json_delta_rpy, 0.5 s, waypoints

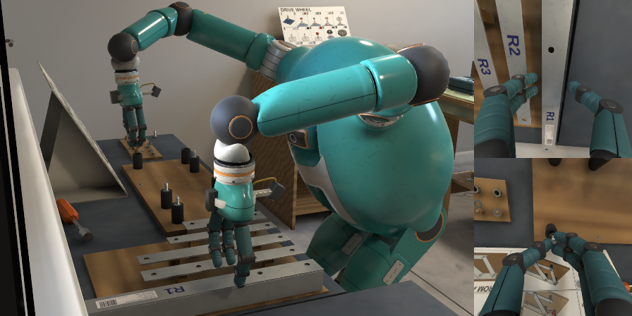R 519 -203 84, -6 7 -100, -11 99 8, 0, tips 0 -8 145, 12 9 147, -12 4 145. L 522 484 63, 1 -3 -100, 0 100 -3, 48, tips 0 33 145, 12 -32 147, -12 -32 146. Base. Camera 830 1262 504, -36 -88 -30, -93 37 1

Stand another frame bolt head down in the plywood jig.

{"right": {"position": {"x": 0.4, "y": -1.2, "z": -17.8}, "rotation": {"roll": 0.9, "pitch": 0.5, "yaw": -0.4}, "thumb": {"thumb_x": 0.0, "thumb_y": 3.4, "thumb_z": -1.7}, "index": {"index_x": 0.0, "index_y": -5.8, "index_z": -2.1}, "middle": {"middle_x": 0.0, "middle_y": -0.3, "middle_z": -0.1}}, "left": {"position": {"x": 0.1, "y": -0.2, "z": 0.0}, "thumb": {"thumb_x": 0.0, "thumb_y": -0.2, "thumb_z": 0.0}, "index": {"index_x": 0.0, "index_y": -0.1, "index_z": -0.1}, "middle": {"middle_x": 0.0, "middle_y": -0.1, "middle_z": -0.1}}, "base": {"forward": 0.0, "left": -0.2, "turn_left": 0.0}}
